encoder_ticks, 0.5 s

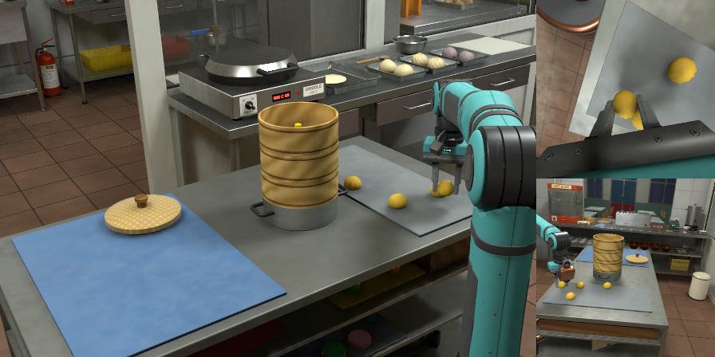R joints 43 -6 108 0 78 14, 449 -360 62, 0 -1 -100, 83 55 0, 38. Base. Camera -434 774 736, 75 -52 -42, -59 -81 -4
2535,1977,3277,2046,2934,2205,38,0,0,2048

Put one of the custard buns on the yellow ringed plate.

2444,1964,3164,2048,3063,2287,37,0,0,2048
